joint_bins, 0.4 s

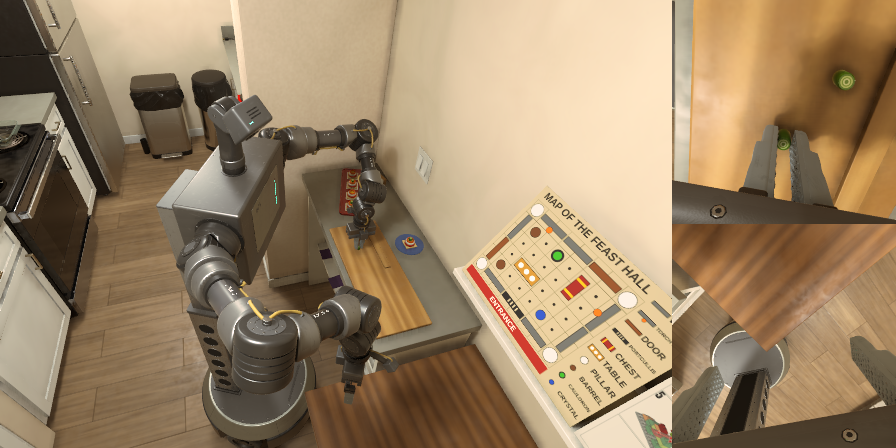R joints -56 134 48 119 -65 12 157, 458 -349 261, 0 0 -100, 0 -100 0, 110. L joints 79 47 -116 116 -61 -21 -88, 392 319 36, 0 0 -100, 89 46 0, 13. Torso joints 927. Base. Camera 461 -805 1217, -11 72 -69, 98 19 4

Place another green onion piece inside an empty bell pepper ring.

128 128 128 128 128 128 128 255 133 129 129 133 123 130 133 24 128 128 128 128
